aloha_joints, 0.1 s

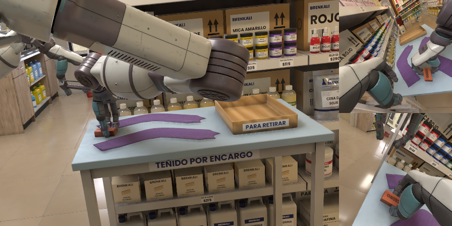R joints 73 42 -85 127 24 -74 66, 539 -11 22, 0 -1 -100, 93 37 0, 31, tips 21 32 153, 30 82 155, 6 83 155. L joints 45 43 -28 129 49 -84 15, 575 141 150, 0 0 -100, -81 59 0, 40, tips 21 -28 153, 30 -88 154, 6 -88 154. Torso joints 510. Base. Camera -362 -808 406, 82 50 -28, 49 -87 -9
[0.791, 0.749, -0.496, 2.256, 0.853, -1.467, 0.270, 0.33, 0.021, -0.028, 0.153, 0.030, -0.088, 0.154, 0.006, -0.088, 0.154, 1.279, 0.739, -1.482, 2.211, 0.424, -1.287, 1.155, 0.26, 0.021, 0.032, 0.153, 0.030, 0.082, 0.155, 0.006, 0.083, 0.155, 0.510, 0.000, 0.000, 0.000]

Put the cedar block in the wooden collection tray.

[0.791, 0.749, -0.496, 2.256, 0.853, -1.467, 0.270, 0.34, 0.022, -0.028, 0.153, 0.030, -0.089, 0.155, 0.006, -0.089, 0.154, 1.287, 0.740, -1.474, 2.221, 0.437, -1.298, 1.153, 0.13, 0.023, 0.051, 0.149, 0.030, 0.069, 0.152, 0.006, 0.078, 0.153, 0.510, 0.000, 0.000, 0.000]
